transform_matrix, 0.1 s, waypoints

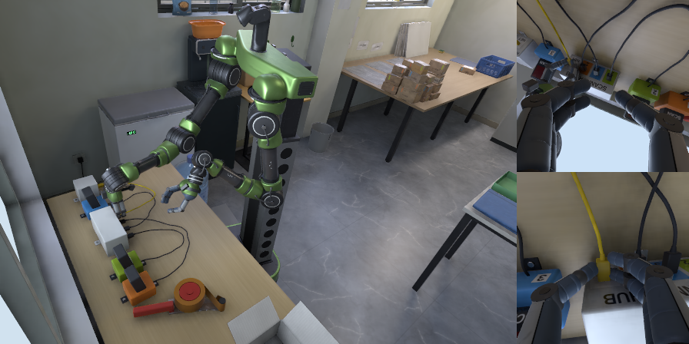R 630 70 852, -3 7 -100, -28 96 8, 10, tips 0 -13 144, 12 14 147, -12 14 146. L 437 181 951, 74 -8 -67, -20 92 -33, 30, tips 0 24 145, 12 -23 146, -12 -23 146. Base. Camera 600 1173 1906, -39 -70 -60, -91 40 13
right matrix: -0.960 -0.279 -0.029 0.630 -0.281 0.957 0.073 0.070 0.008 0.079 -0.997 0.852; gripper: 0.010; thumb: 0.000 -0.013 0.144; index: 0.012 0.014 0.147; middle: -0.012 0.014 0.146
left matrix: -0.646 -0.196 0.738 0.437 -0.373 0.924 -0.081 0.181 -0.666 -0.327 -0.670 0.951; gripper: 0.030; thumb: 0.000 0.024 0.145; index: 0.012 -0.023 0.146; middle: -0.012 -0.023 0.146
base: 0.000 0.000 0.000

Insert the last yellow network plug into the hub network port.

right matrix: -0.960 -0.280 -0.017 0.630 -0.280 0.959 0.044 0.072 0.004 0.047 -0.999 0.857; gripper: 0.014; thumb: 0.000 -0.016 0.144; index: 0.012 0.017 0.147; middle: -0.012 0.017 0.147
left matrix: -0.646 -0.196 0.737 0.437 -0.374 0.924 -0.082 0.180 -0.665 -0.329 -0.671 0.952; gripper: 0.031; thumb: 0.000 0.025 0.145; index: 0.012 -0.023 0.147; middle: -0.012 -0.024 0.146
base: 0.001 -0.001 0.000
